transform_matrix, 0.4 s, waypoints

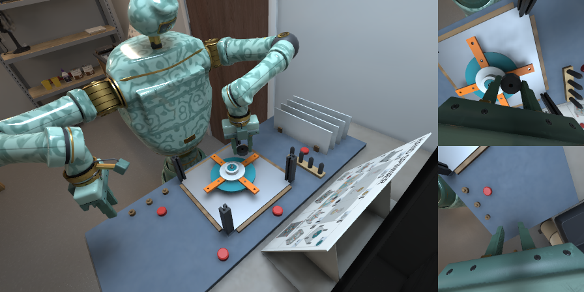R 422 -373 1000, 0 0 -100, 94 -35 0, 30. L 449 54 934, 0 0 -100, 55 83 0, 41. Base. Camera 893 -313 1452, -65 40 -65, 62 78 -13
right matrix: 0.347 0.938 0.000 0.422 0.938 -0.347 0.004 -0.373 0.004 -0.001 -1.000 1.000; gripper: 0.030
left matrix: -0.832 0.555 -0.001 0.449 0.555 0.832 0.004 0.054 0.003 0.003 -1.000 0.934; gripper: 0.041
base: 0.000 0.000 0.000

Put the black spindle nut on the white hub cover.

right matrix: 0.343 0.939 -0.001 0.423 0.939 -0.343 0.005 -0.372 0.004 -0.003 -1.000 1.000
left matrix: -0.948 0.317 0.007 0.454 0.317 0.948 0.000 -0.003 -0.007 0.002 -1.000 0.929; gripper: 0.031
